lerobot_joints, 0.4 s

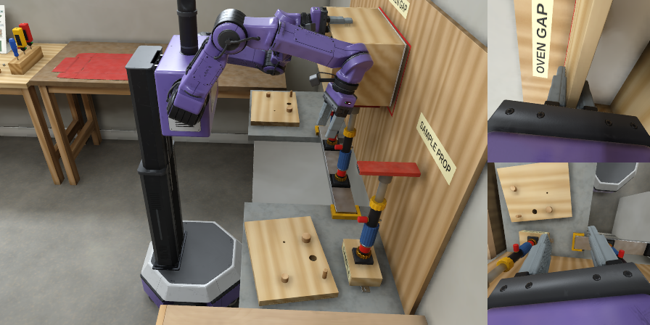R joints 156 9 0 82 21 -106 18, 494 -313 1185, -24 -6 -97, -26 97 0, 59. L joints 76 3 134 106 -151 -115 173, 574 -1 1386, 100 0 1, 1 0 -100, 13. Torso joints 786. Base. Camera 283 -1321 1808, -2 80 -60, 100 4 1
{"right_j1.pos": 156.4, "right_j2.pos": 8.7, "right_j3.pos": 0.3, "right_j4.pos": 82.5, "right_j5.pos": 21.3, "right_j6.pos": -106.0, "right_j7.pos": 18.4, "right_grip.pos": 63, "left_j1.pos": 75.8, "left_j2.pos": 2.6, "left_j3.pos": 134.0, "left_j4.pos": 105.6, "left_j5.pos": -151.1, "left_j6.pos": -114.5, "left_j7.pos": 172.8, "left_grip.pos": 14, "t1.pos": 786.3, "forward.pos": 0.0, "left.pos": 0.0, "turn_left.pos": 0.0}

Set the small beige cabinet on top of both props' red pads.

{"right_j1.pos": 156.9, "right_j2.pos": 8.7, "right_j3.pos": 0.2, "right_j4.pos": 83.2, "right_j5.pos": 21.0, "right_j6.pos": -105.5, "right_j7.pos": 18.2, "right_grip.pos": 63, "left_j1.pos": 74.6, "left_j2.pos": 3.1, "left_j3.pos": 133.0, "left_j4.pos": 106.3, "left_j5.pos": -153.5, "left_j6.pos": -113.5, "left_j7.pos": 173.1, "left_grip.pos": 0, "t1.pos": 787.9, "forward.pos": 0.0, "left.pos": 0.0, "turn_left.pos": 0.0}
